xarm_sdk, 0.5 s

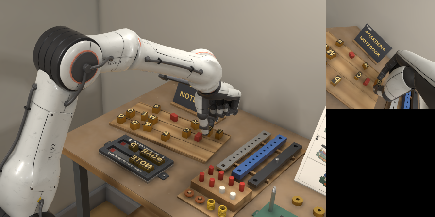R 718 -14 69, 3 1 -100, 98 19 3, 7, tips 22 45 176, 22 85 178, 9 62 98, -14 57 87, -30 57 78. Base. Camera -347 -662 870, 68 52 -52, 62 -78 3
arm.set_servo_cartesian([718.1, -13.8, 69.4, 178.0, -0.1, 101.2])
arm.set_gripper_position(44)
arm.move_thumb(21.5, 44.8, 176.4)
arm.move_index(22.1, 84.9, 178.0)
arm.move_middle(9.2, 61.6, 97.6)
arm.move_ring(-13.8, 57.0, 87.3)
arm.move_little(-29.8, 56.7, 78.5)
base.move(0.0, 0.0, 0.0)

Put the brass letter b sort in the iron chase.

arm.set_servo_cartesian([698.3, -2.6, 70.5, 178.3, 0.2, 84.6])
arm.set_gripper_position(0)
arm.move_thumb(22.5, 57.1, 173.4)
arm.move_index(24.1, 74.4, 174.5)
arm.move_middle(9.3, 62.8, 90.0)
arm.move_ring(-14.7, 58.7, 80.8)
arm.move_little(-30.4, 58.8, 72.6)
